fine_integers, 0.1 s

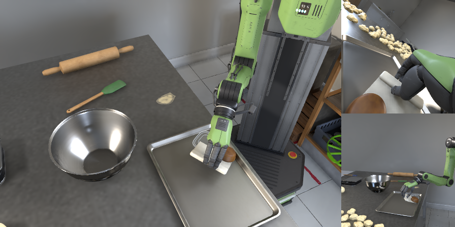R 555 -153 837, 39 -7 -92, 92 11 38, 19, tips 15 29 124, 18 65 126, 3 62 125, -12 60 121. Camera 1104 -86 1583, -66 -26 -71, -36 93 0
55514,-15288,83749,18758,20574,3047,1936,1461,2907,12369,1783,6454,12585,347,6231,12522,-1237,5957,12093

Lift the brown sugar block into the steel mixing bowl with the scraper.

54953,-15308,82882,19749,21022,2502,450,1496,7011,10369,2010,3541,11361,446,5009,12000,-1139,5420,11953
